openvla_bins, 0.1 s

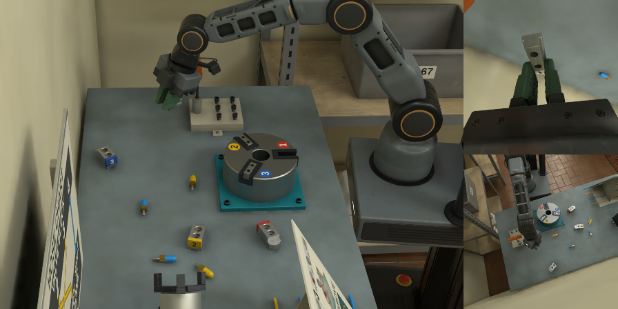R -152 -124 1798, -37 74 55, 67 63 -40, 14. Base. Camera 1162, 5 -78 -63

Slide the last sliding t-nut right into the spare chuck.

144 123 118 138 108 116 0 128 128 128
